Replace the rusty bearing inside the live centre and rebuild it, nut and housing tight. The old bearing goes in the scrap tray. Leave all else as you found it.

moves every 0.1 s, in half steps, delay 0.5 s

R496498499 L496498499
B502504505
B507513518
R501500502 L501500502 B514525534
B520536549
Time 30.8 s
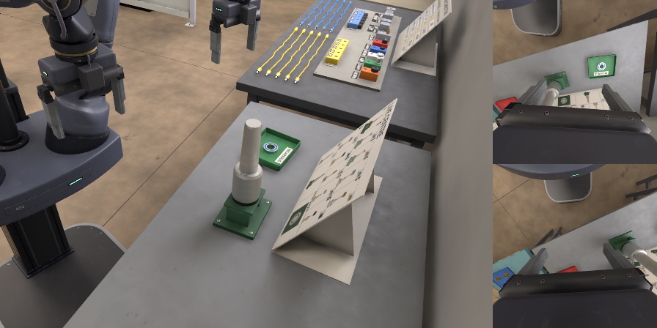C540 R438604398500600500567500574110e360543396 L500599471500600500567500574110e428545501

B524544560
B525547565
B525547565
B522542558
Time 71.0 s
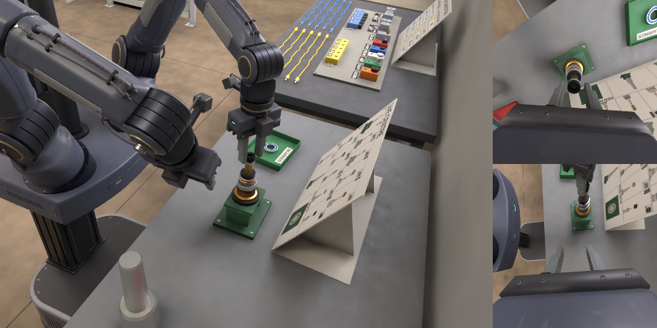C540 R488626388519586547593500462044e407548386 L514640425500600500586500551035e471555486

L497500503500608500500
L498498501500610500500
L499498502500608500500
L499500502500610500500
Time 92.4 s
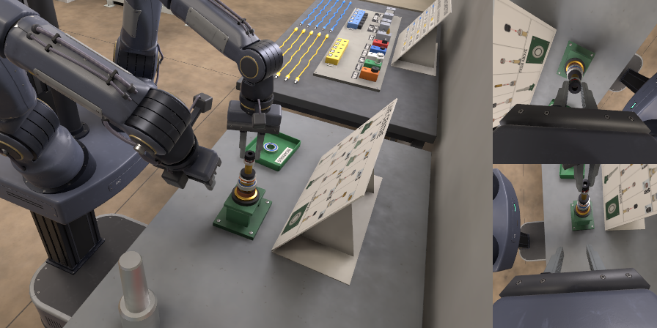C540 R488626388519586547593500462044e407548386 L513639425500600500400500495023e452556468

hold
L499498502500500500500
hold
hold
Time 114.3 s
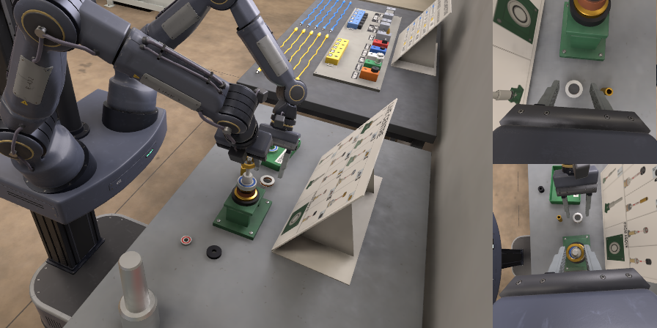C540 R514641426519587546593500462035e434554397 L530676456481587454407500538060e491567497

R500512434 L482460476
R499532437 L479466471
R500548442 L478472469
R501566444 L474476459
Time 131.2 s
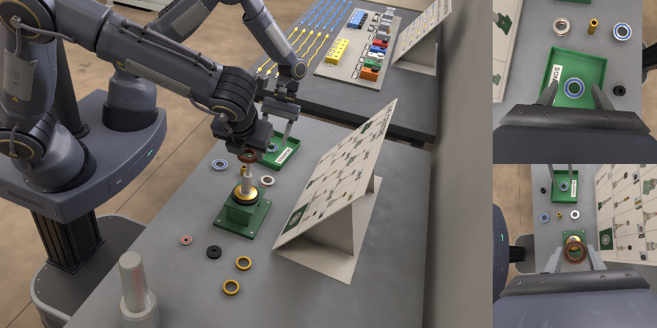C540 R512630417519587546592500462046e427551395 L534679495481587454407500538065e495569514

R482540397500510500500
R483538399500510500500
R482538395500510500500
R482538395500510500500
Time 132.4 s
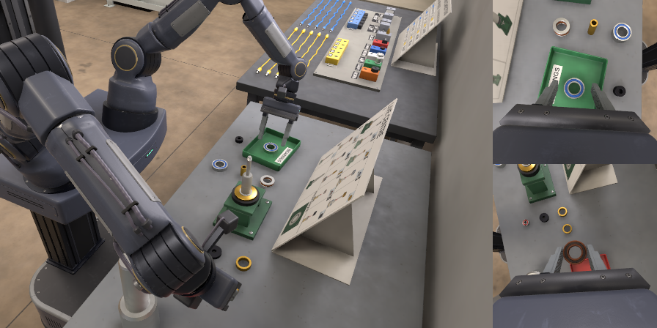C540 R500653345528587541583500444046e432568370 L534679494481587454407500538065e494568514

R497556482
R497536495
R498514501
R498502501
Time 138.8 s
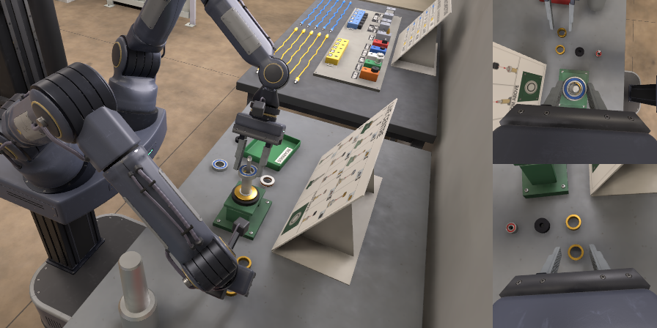C540 R507680371519587546592500462054e444577372 L513650424481586454407500538046e471554488

R499504502 L498504501
R499510502 L498512501
R500518500 L499526502
R500522500 L498536501
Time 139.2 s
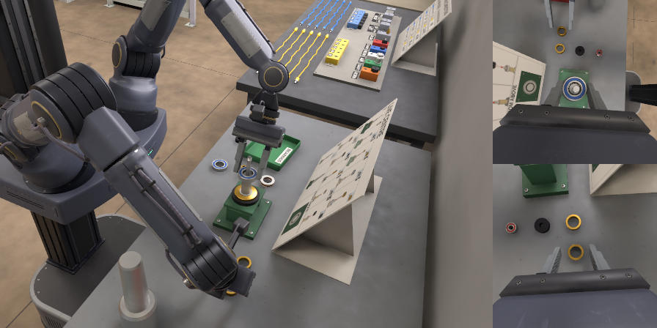C540 R507680371519587546592500462054e444577372 L513652424481587454407500538046e471555487

R498520501 L498540501
R498512501 L498538501
R498504501 L498530501
L498518501
hold
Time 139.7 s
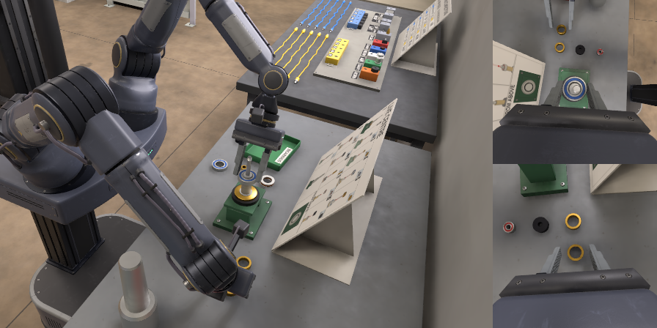C540 R507682371519587546593500462054e445579372 L513654424481587454407500538046e473556486

hold
R499498502500500500460 L499500502500500500520
R499498502500500500460
R498498501500500500460
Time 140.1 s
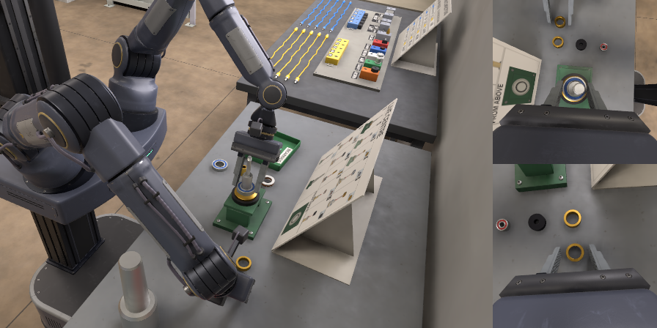C540 R507686371519587546593500462054e446581371 L513664424481587454407500538046e477559484

hold
R498498499500500500460
hold
R499498502
hold
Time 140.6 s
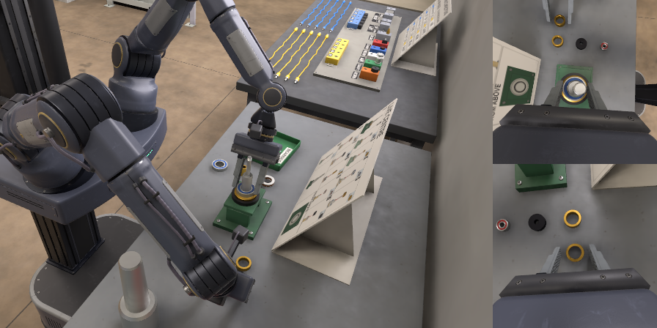C540 R507686371519587546593500462054e446581371 L513665424481586454407500538046e477560484

hold
hold
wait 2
R498486501 L502496513
R498470501 L507492527
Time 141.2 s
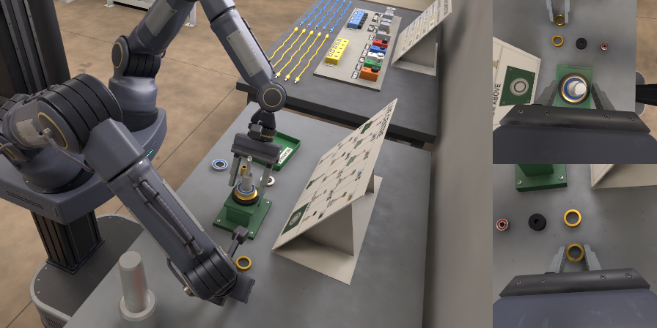C540 R507686371519587546593500462035e446581371 L513665424481587454407500538066e477560484

R498446506 L510486546
R501426513 L508486560
R502414528 L498492564
R504408545 L489500568
R504412559 L476508568
R504418566 L463516571
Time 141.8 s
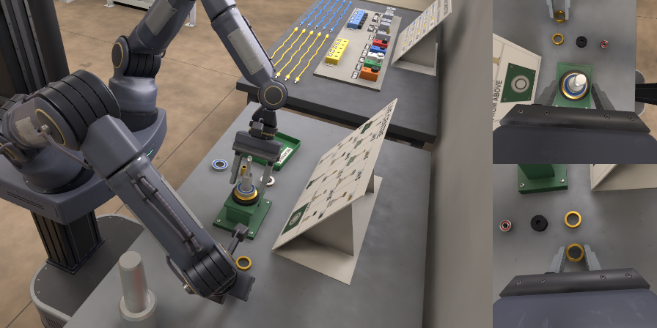C540 R507683371519587546592500462035e445579371 L514664426481587454407500538066e477559485

R505422570 L449524575
R505422570 L444528580
R507420571 L444530578
R507422571 L448532571
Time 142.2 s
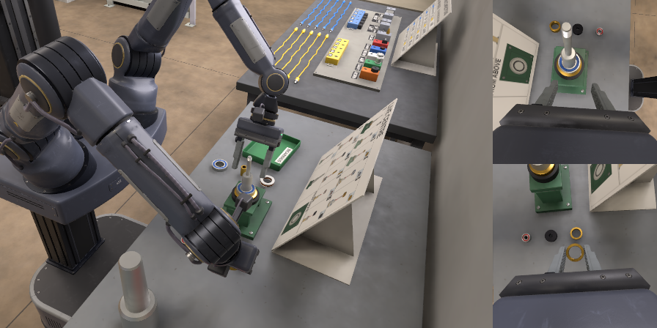C540 R508666376519587546592500462035e439568377 L514663440481586453407500538066e477556494

R506430574 L459538557
R506442579 L469540541
R507464585 L481538524
R506484587 L490530512
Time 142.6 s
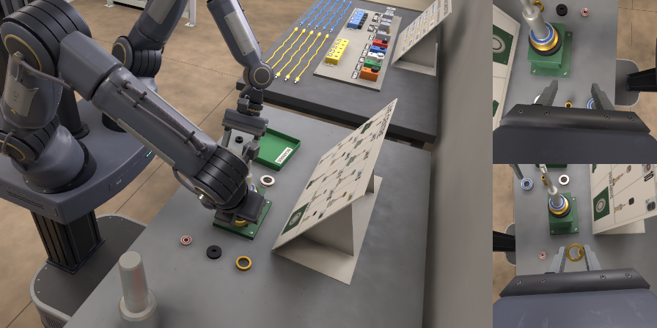C540 R510648391519587546592500462035e433558386 L505668456481586453407500538066e475553504

R505508576 L497516503
R504528557
R501550540502500499500
R500564521
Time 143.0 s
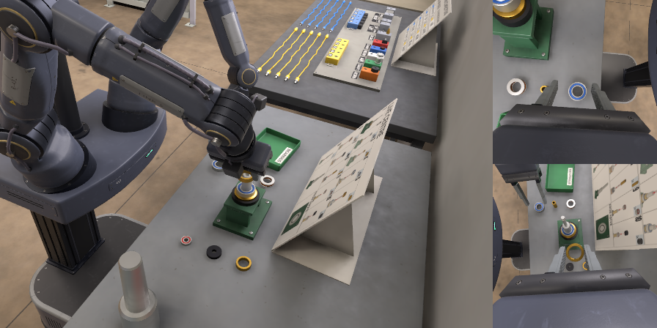C540 R512633407519587546592500462035e429553394 L496676469481586453407500538066e478554511

R498562506
R498550499
R498532499
R496520499
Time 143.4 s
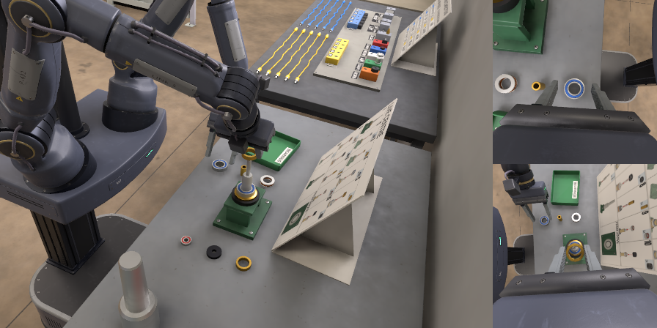C540 R513635424518587546593500462035e430552399 L495680470481586453407500538066e481556511

R498512499
R498508499 L498500501
R498508499
R498506501
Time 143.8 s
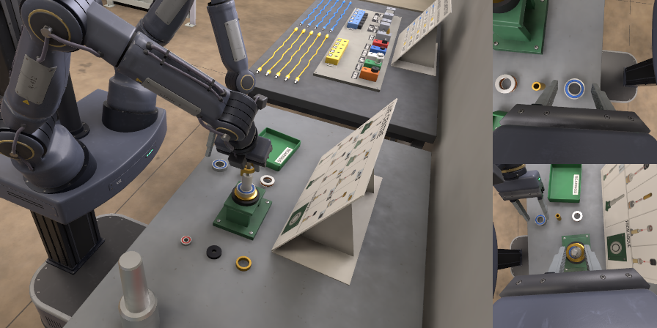C540 R514648426519586547593500462035e436555399 L495680470481586454407500538066e481556511

hold
R498500499 L498498499
hold
hold
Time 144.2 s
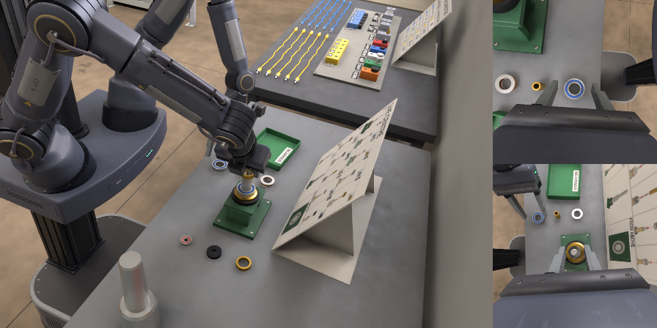C540 R514651426519586546593500462035e437556398 L495680470481586454407500538066e481556511

R498506499 L498504499
R498516499 L498510499
R498530501 L498520499
R498538501 L498524501
R498534499 L498520501
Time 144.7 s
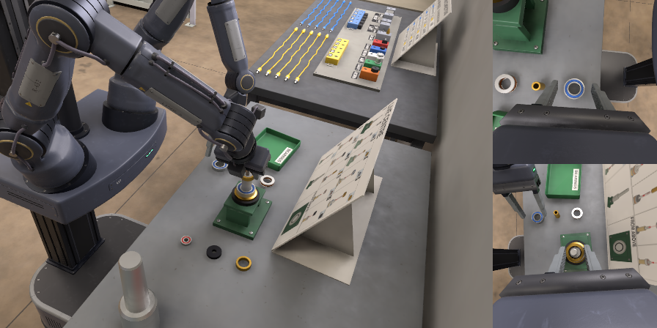C540 R514653426519586546592500462035e438557398 L495680470481586454407500538066e481556511

R498522499 L498512499
L498506499
R498502499
R498500499
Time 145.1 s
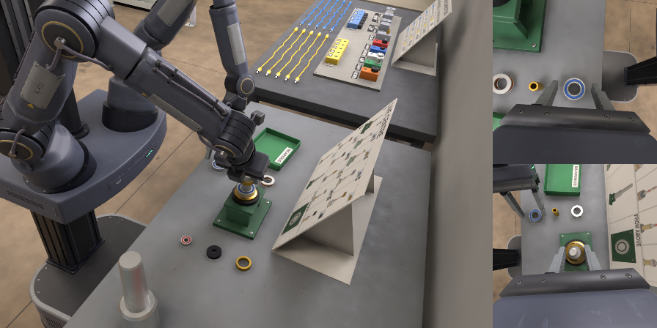C540 R514658426519587546593500462035e440558398 L495683470481586454407500538066e483558511

R498500499500500500519 L500498500500500500460
L500498500500500500460
L498500499500500500460
L498500499500500500460
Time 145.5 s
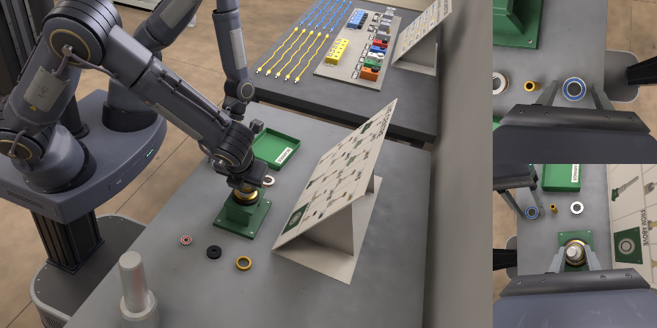C540 R514662426519586547593500462035e442560397 L495686470481586454407500538066e486560511

L498498499500500500460
L498498499501500498490
L498498501501500498490
L498498501500500500490
hold
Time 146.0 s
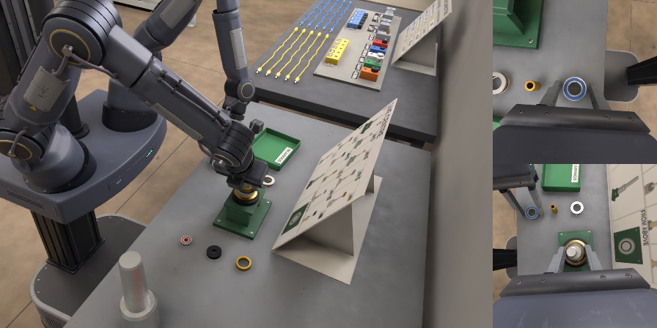C540 R514662426519586547593500462045e442560397 L495686470481586454407500538048e486561511

hold
hold
hold
R495496490 L498488499
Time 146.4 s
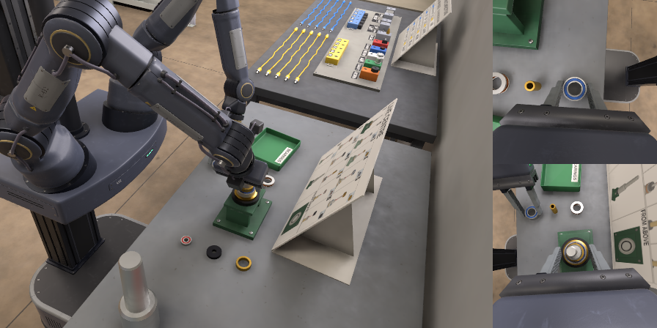C540 R514662426519586547593500462054e442560397 L495686470481587454407500538046e486560511

R490492478 L498472499
R484488460 L499448498
R483488449 L500428492
R485496444 L506416479
R492502441 L511410468
R498512441 L517412457
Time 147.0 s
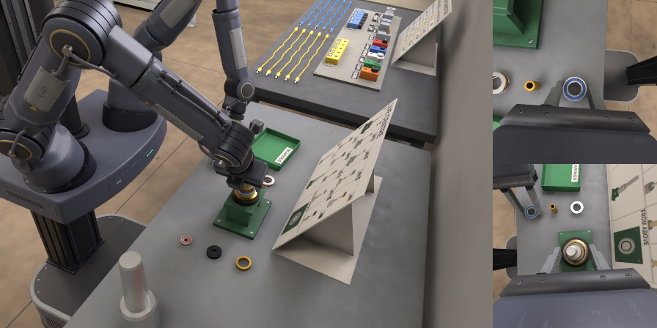C540 R514662426519586547593500462054e442560396 L495686470481587454407500538046e485560511

R503520440 L522414446
R507528440 L520418443
R511534434 L520416443e472488488
R512542437 L520416443
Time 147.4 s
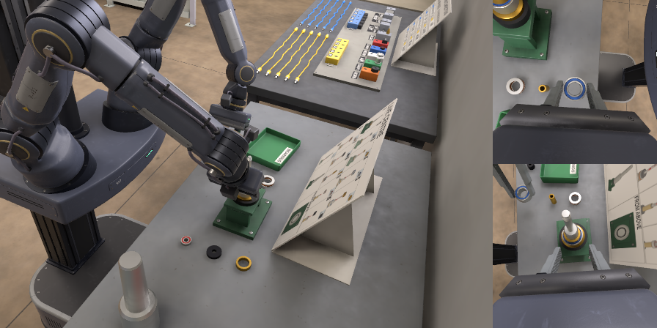C540 R510660415519586547593500462054e439559392 L496671468481587454407500538046e473551512

R512544445 L521422442
R508546457 L524434438
R507544469 L525448434
R503538482 L529468427
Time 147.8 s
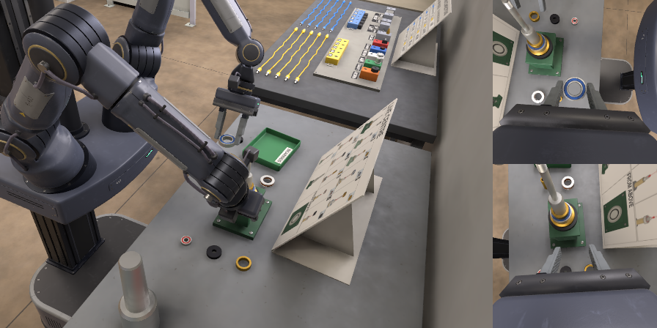C540 R511663404519586547593500462054e440563386 L499654459481587454407500538046e463546512

R500526494 L528488425
R498514499 L525510434
L521530450
R499498502 L510552472
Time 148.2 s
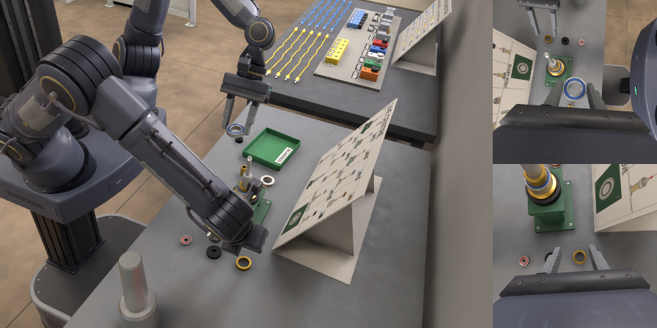C540 R513674390519586547593500462054e445572380 L505635444481587454407500538046e459545508

L504564487
L501560496
L499548502
L499532504
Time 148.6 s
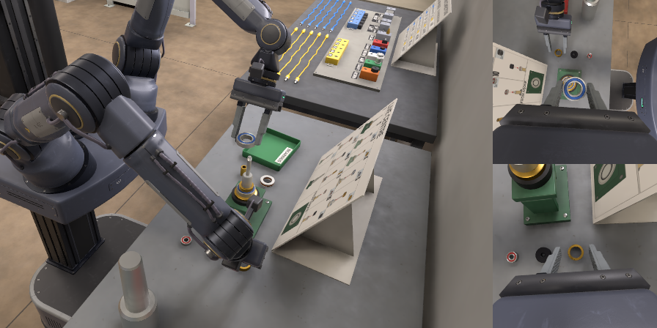C540 R514681387519586547593500462054e448576377 L511633428481587454408499538046e464548496

L499520502
L498512501
L498510501
L499506502
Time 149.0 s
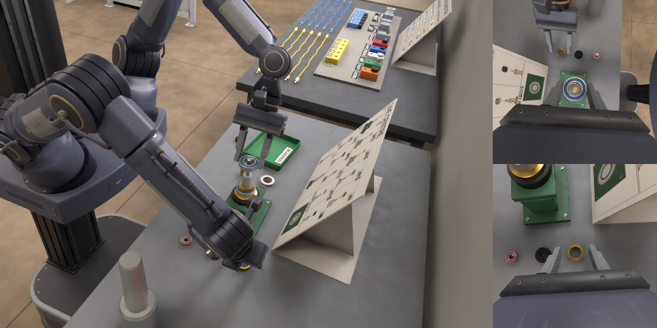C540 R514681387519586547593500462054e448576378 L513645423481587454407500538046e470553490

L499504502
L498502501
L498500501
hold
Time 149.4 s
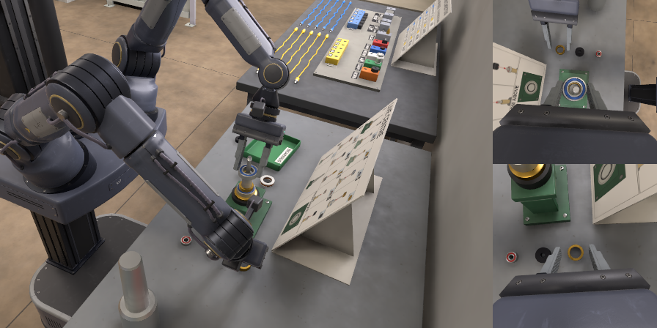C540 R514681387519586547593500462054e448576378 L513650423481587454407500538046e472554489

hold
R498502501 L498504501
R498508501 L498512501
R499518502 L498522501
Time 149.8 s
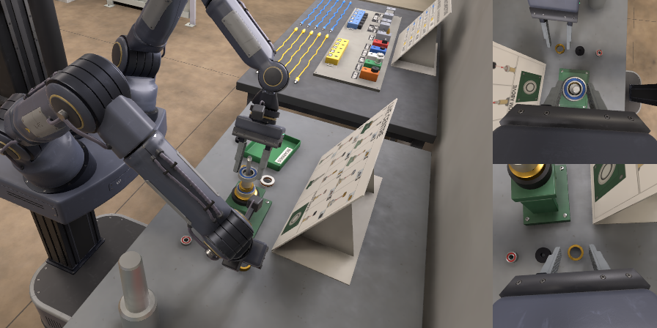C540 R514681387519586547593500462054e448576378 L513652424481587454407500538046e473555488

R499522502 L498528501
R499518502 L498526501
R498512499 L498516501
L498506499
hold
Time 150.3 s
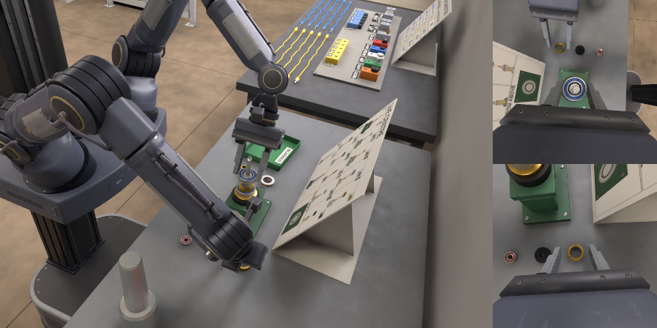C540 R514682387519586547593500462054e448577377 L513654424481587454407500538046e473555488

hold
R499500502498500499460 L498500501500500500519
R499500502498500499460
R498498501500500500460
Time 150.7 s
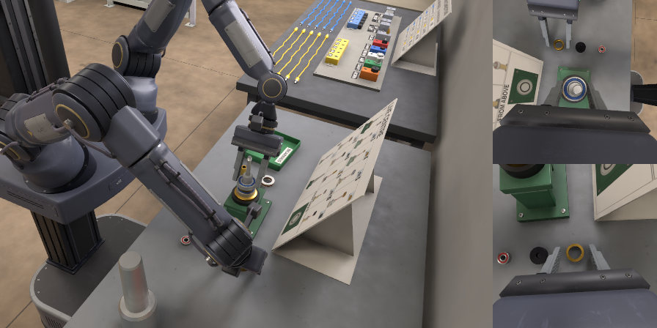C540 R514686387519586547593500462054e450579377 L513659424481587454407500538046e475557487

R498498501500500500460
R498498501500500500464
hold
hold
R500498500
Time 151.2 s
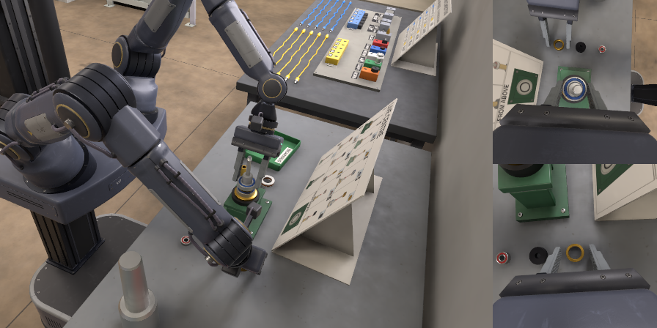C540 R514686387519587546593500462054e450579377 L513659424481587454407500538046e476557486

hold
hold
hold
hold
hold
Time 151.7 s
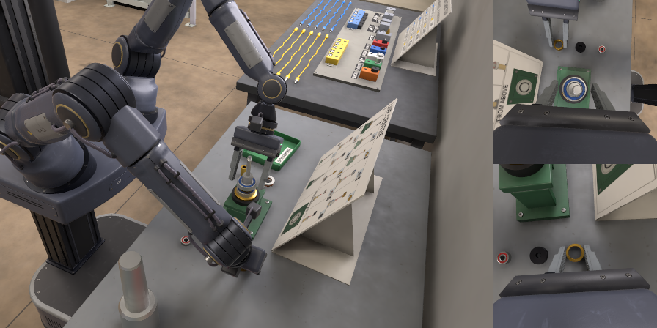C540 R514686387519587546593500462035e450579377 L513660424481587454407500538065e476557486

R498484501 L503494511
R498468501 L508492523
R498442506 L514490537
R499418510 L519490549500500500495
R498400520 L521496556
R497398532 L520504554
